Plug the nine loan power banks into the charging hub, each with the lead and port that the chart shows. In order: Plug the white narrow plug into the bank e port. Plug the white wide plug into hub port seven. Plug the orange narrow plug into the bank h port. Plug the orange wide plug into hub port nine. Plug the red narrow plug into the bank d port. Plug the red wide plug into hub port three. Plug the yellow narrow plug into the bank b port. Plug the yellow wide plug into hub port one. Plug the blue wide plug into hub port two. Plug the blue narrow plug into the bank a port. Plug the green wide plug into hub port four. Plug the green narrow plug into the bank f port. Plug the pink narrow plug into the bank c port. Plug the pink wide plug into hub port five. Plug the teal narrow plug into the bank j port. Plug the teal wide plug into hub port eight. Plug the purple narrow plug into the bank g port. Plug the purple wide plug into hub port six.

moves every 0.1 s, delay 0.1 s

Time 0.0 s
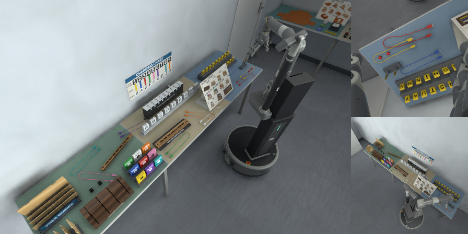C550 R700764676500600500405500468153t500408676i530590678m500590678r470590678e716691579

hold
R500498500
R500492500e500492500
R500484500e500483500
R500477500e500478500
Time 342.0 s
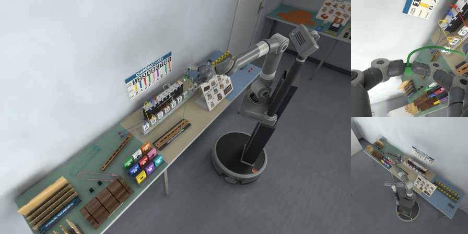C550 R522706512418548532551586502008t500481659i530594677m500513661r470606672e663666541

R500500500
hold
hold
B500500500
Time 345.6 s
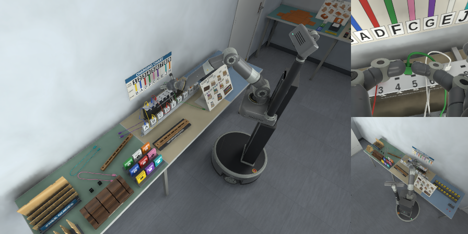C550 R476796594442552563578513561008t500482659i530595676m500513661r470601674e597699556

R474532492514491498500
R481535489509487502500
R489531491504490502500
R494523494
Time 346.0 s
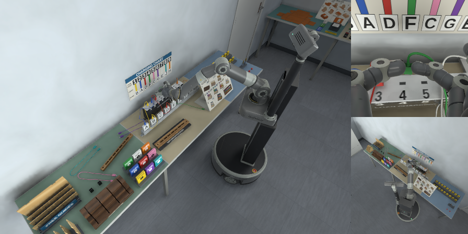C550 R466810592437543564571499570008t500482659i530595676m500513661r470601674e585715552

R497511496500498501500r500506496
Rt500510493i500498501m500484490r500505497
Rt500508495m500488493
Rr500505497
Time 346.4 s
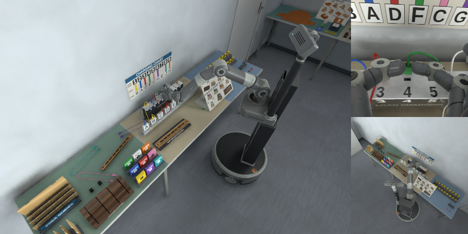C550 R465815590435542563569500572008t500482659i530594676m500513661r470602674e583719551

Ri500500501
Ri500501500
hold
R500499500
hold
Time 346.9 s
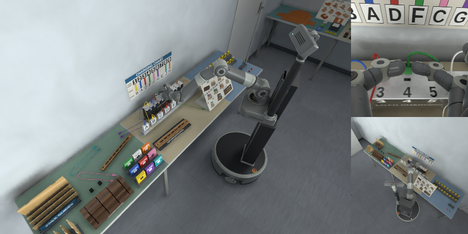C550 R465814590435542563569500572008t500482659i530594677m500513661r470607671e583719551

hold
hold
R500502499502498498500
R501504498504495497500
R501505497504494496500
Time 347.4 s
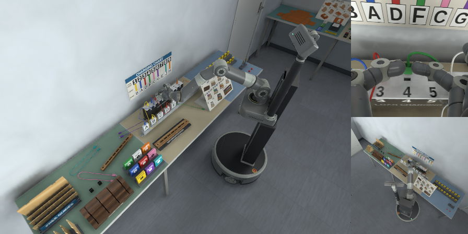C550 R465815590434542562568497574008t500482659i530594677m500513661r470607671e583719551

R500504497503495496500
R500504499502497498500
R500505500
R500504500
